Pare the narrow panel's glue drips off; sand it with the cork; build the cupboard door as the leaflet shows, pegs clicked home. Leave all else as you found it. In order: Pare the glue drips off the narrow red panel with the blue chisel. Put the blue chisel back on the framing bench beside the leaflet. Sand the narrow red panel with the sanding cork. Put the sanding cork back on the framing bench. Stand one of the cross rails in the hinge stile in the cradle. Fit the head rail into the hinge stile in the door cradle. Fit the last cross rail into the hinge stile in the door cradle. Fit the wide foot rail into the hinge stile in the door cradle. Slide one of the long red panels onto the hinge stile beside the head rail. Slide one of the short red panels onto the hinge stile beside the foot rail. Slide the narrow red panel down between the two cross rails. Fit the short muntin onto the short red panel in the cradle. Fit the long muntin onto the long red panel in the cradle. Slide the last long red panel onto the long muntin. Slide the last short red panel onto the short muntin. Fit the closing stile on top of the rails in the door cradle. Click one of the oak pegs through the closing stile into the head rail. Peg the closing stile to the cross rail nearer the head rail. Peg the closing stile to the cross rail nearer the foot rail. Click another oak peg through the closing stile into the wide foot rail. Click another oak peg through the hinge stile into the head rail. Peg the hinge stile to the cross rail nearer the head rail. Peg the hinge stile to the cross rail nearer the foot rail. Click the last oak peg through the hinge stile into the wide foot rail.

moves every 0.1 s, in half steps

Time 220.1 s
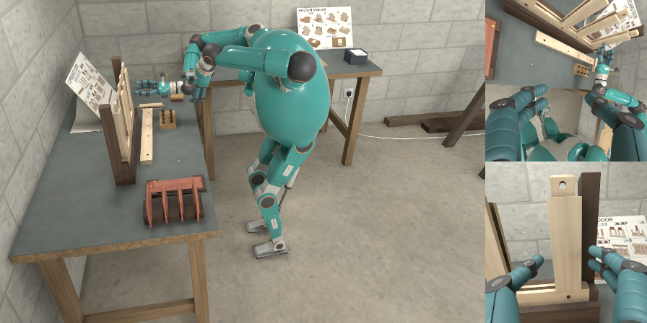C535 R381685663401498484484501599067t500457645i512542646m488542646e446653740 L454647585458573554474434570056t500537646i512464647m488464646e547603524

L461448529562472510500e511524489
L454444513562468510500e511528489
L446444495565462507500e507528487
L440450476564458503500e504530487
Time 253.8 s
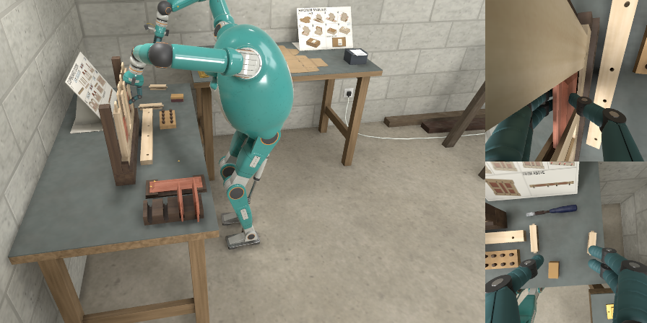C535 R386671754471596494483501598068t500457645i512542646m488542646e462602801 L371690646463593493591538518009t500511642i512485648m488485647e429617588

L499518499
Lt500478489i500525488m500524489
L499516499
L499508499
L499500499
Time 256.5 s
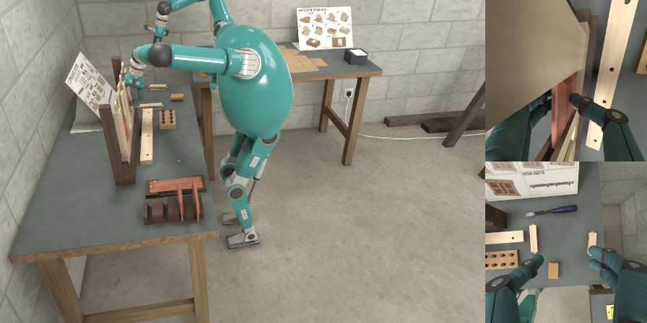C535 R386671754471596494483501599068t500457645i512542646m488542646e462602801 L371693646463593492591538518016t500514643i512481648m488481648e428618588

Lt500516502i500488499m500489499
L500500500t500524503i500482499m500482499
Lt500529502i500477499m500477499
Lt500527501i500476499m500476499
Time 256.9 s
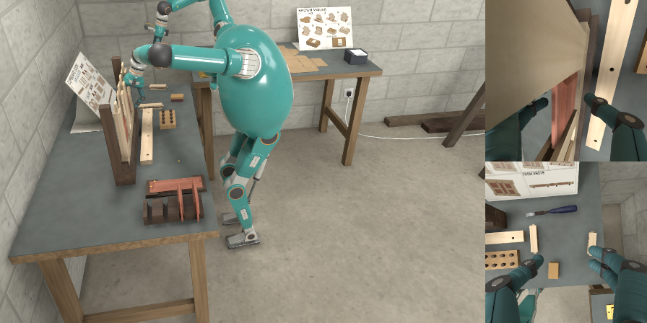C535 R386671754471596494483501598068t500457645i512542646m488542646e462602801 L371693646463593492591538518062t500541646i512461647m488461647e428618588

Lt500517500
hold
hold
hold
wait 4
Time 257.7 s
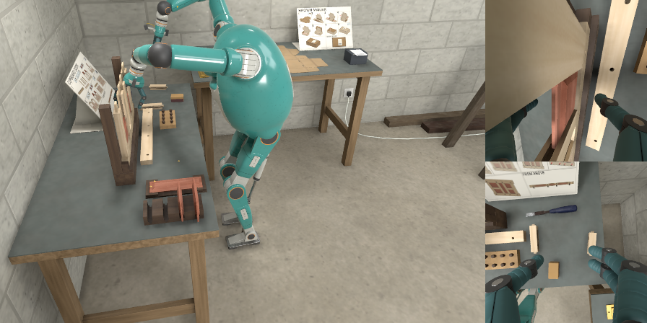C535 R386671754471596494483501599068t500457645i512542646m488542646e462602801 L371693646463593492591538518088t500553645i512448647m488448646e428618588

L500496500
L500480500
L500462500
L503446500
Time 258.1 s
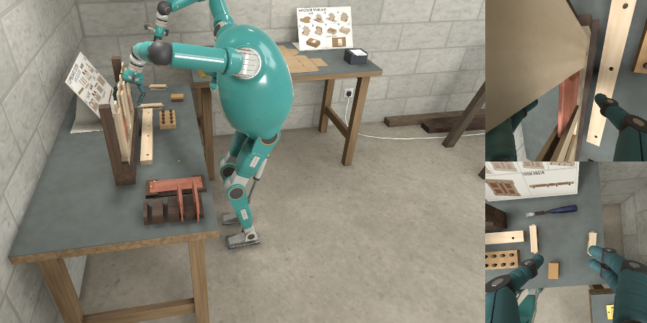C535 R386671754471596494483501598068t500457645i512542646m488542646e462602801 L371687646463593492591538518088t500553645i512448647m488448646e429616588

L511440500
L543444508
L575460512499502499500e520458486
L588474499497506497500e525462474
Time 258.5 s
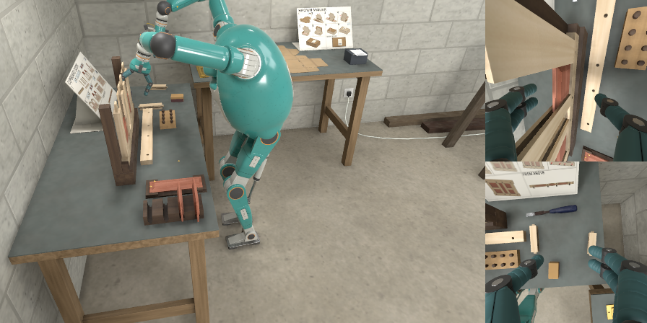C535 R386671754471596494483501598068t500457645i512542646m488542646e462602801 L380677648463593492591538517088t500553645i512448647m488448646e432608585

L584490476496514493500e528480460
L566510447493524490500e534496439
L547530420491532486500e540510427
L540536410491536486500e548514421
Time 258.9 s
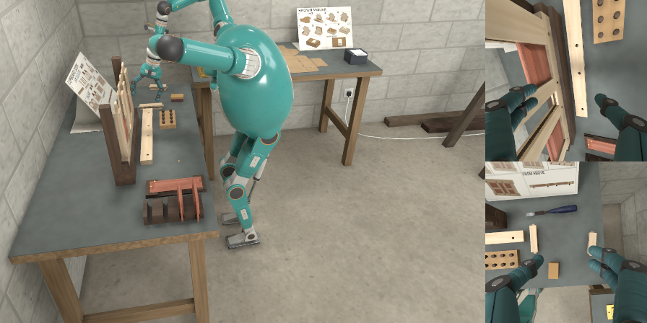C535 R386671754471596494483501598068t500457645i512542646m488542646e462602801 L396679635469595494595531496088t500553645i512448647m488448646e440606573

L540536410490536487500
L542534410490536487500
L541536412493536487500
L540536410494536489500
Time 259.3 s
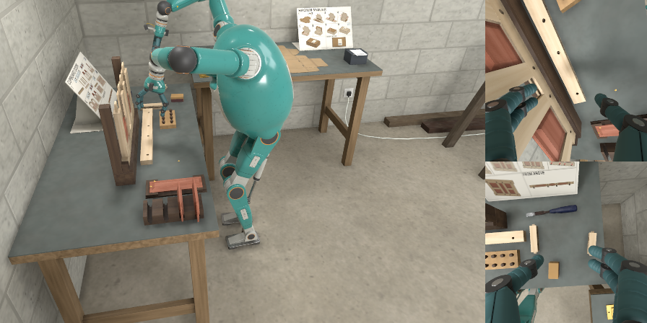C535 R386671754471596494483501598068t500457645i512542646m488542646e462602801 L405687615476597495592521468088t500553645i512448647m488448646e453610556

L540536410493538490500e571514444
L540536410493538490500e574512449
L541536412494538489500e574508458
L541534412494538489500e570512465
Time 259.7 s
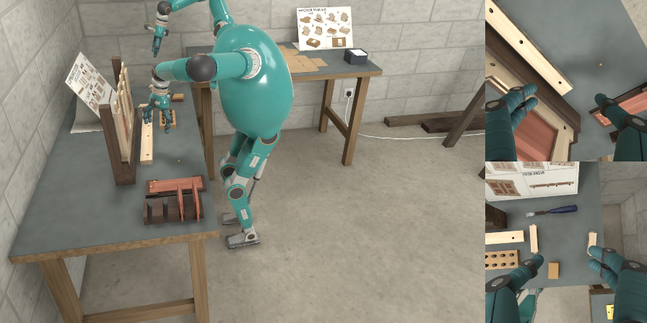C535 R386670754471596494483501599068t500457645i512542646m488542646e462602802 L414695595482598497580513442088t500553645i512448647m488448646e469613545

L540534410496538490500e572512469
L538538412497538489500
L537530410497538492500
L541536412497538492500
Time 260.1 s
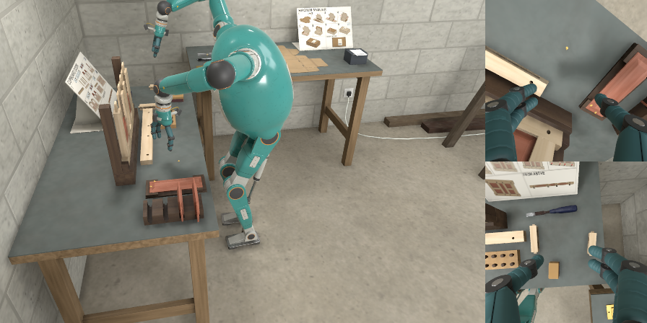C535 R386671754471596494483501598068t500457645i512542646m488542646e462602801 L423703574489599498561505421088t500553645i512448647m488448646e485615538

L541536412497538492500
L540536413498538490500
L538534412498538490500
L537532416500536492500
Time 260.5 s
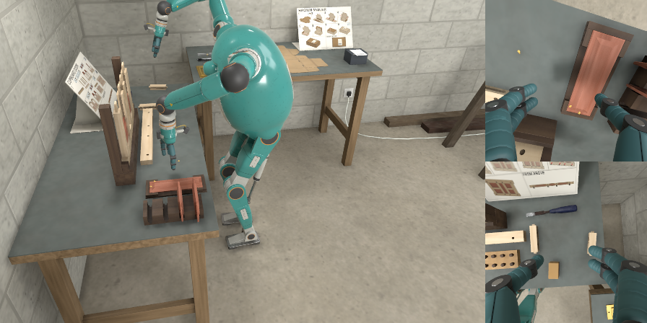C535 R386671754471596494483501598068t500457645i512542646m488542646e462602801 L432711555496600500536501407088t500553645i512448647m488448646e497617536

L533530426500532492500
L526524442500526494500
L518516462500518497500
L508508480
